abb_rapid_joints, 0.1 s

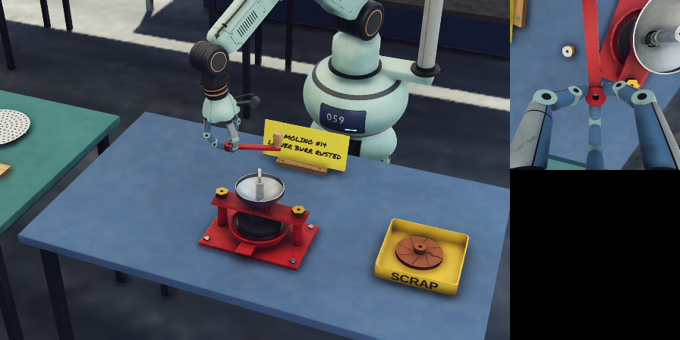R joints 22 41 75 10 66 -16, 540 -186 993, -7 15 -99, 98 -17 -9, 20, tips 0 -18 146, 17 9 146, -15 9 144. Torso joints 308. Base. Camera 2041 475 2047, -77 -30 -57, -36 93 0
MoveAbsJ [21.9,41.3,74.8,9.5,66.1,-16.2], vmax, fine, tool0;
g_MoveTo 20.3;
Set_thumb [0.0,-17.8,146.1];
Set_index [17.1,8.9,146.4];
Set_middle [-15.0,8.7,144.2];
Set_torso [308.0];
Set_base [0.0,0.0,0.0];

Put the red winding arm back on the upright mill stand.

MoveAbsJ [18.0,41.5,71.1,10.8,68.4,-4.5], vmax, fine, tool0;
g_MoveTo 5.6;
Set_thumb [0.0,2.6,135.2];
Set_index [-9.6,-4.4,128.4];
Set_middle [5.2,-4.8,132.3];
Set_base [-0.1,0.0,0.0];
